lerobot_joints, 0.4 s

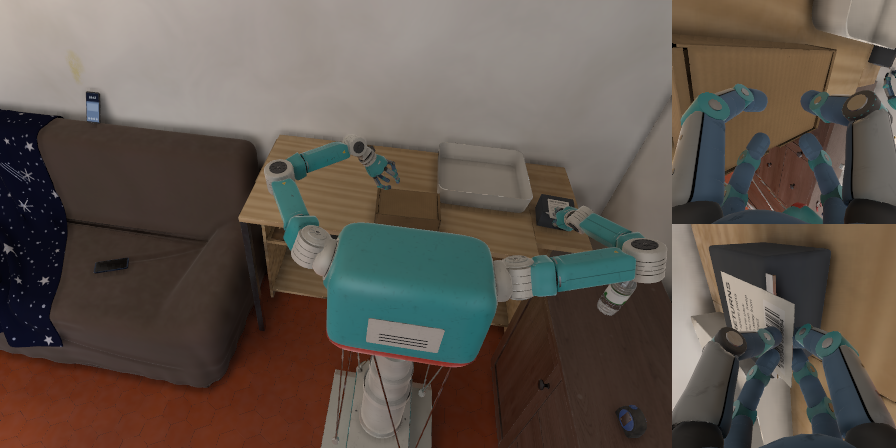R joints 63 102 -79 105 57 -25 -81, 534 -548 80, 76 -7 -64, -38 75 -54, 8, tips 0 -12 123, 10 0 124, 0 10 124, -14 0 124. L joints 82 53 -65 90 -69 56 15, 545 79 151, 15 -68 -72, 79 -36 49, 39, tips 0 26 123, 26 0 123, 0 -26 123, -27 0 123. Torso joints 384. Base. Camera -766 91 1155, 72 10 -69, 17 -99 2
{"right_j1.pos": 62.7, "right_j2.pos": 101.5, "right_j3.pos": -79.3, "right_j4.pos": 104.9, "right_j5.pos": 57.2, "right_j6.pos": -24.6, "right_j7.pos": -80.8, "right_grip.pos": 6, "right_thumb_x.pos": 0.0, "right_thumb_y.pos": -11.7, "right_thumb_z.pos": 123.2, "right_index_x.pos": 10.1, "right_index_y.pos": 0.0, "right_index_z.pos": 123.9, "right_middle_x.pos": 0.0, "right_middle_y.pos": 9.7, "right_middle_z.pos": 124.3, "right_ring_x.pos": -14.2, "right_ring_y.pos": 0.0, "right_ring_z.pos": 123.8, "left_j1.pos": 82.2, "left_j2.pos": 52.7, "left_j3.pos": -64.5, "left_j4.pos": 89.7, "left_j5.pos": -68.6, "left_j6.pos": 56.0, "left_j7.pos": 15.1, "left_grip.pos": 31, "left_thumb_x.pos": 0.0, "left_thumb_y.pos": 26.1, "left_thumb_z.pos": 122.7, "left_index_x.pos": 26.0, "left_index_y.pos": 0.0, "left_index_z.pos": 123.1, "left_middle_x.pos": 0.0, "left_middle_y.pos": -26.0, "left_middle_z.pos": 123.0, "left_ring_x.pos": -27.0, "left_ring_y.pos": 0.0, "left_ring_z.pos": 123.1, "t1.pos": 383.9, "forward.pos": 0.0, "left.pos": 0.0, "turn_left.pos": 0.0}

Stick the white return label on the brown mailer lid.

{"right_j1.pos": 63.2, "right_j2.pos": 102.0, "right_j3.pos": -79.2, "right_j4.pos": 105.2, "right_j5.pos": 58.6, "right_j6.pos": -25.0, "right_j7.pos": -82.0, "right_grip.pos": 0, "right_thumb_x.pos": 0.0, "right_thumb_y.pos": -2.4, "right_thumb_z.pos": 118.1, "right_index_x.pos": -4.5, "right_index_y.pos": 0.0, "right_index_z.pos": 115.2, "right_middle_x.pos": 0.0, "right_middle_y.pos": -3.2, "right_middle_z.pos": 115.4, "right_ring_x.pos": 0.4, "right_ring_y.pos": 0.0, "right_ring_z.pos": 115.5, "left_j1.pos": 82.3, "left_j2.pos": 52.7, "left_j3.pos": -64.5, "left_j4.pos": 89.8, "left_j5.pos": -68.6, "left_j6.pos": 56.0, "left_j7.pos": 15.2, "left_grip.pos": 31, "left_thumb_x.pos": 0.0, "left_thumb_y.pos": 26.5, "left_thumb_z.pos": 122.8, "left_index_x.pos": 27.2, "left_index_y.pos": 0.0, "left_index_z.pos": 123.3, "left_middle_x.pos": 0.0, "left_middle_y.pos": -27.1, "left_middle_z.pos": 123.3, "left_ring_x.pos": -27.2, "left_ring_y.pos": 0.0, "left_ring_z.pos": 123.3, "t1.pos": 383.8, "forward.pos": -0.1, "left.pos": 0.0, "turn_left.pos": 0.0}
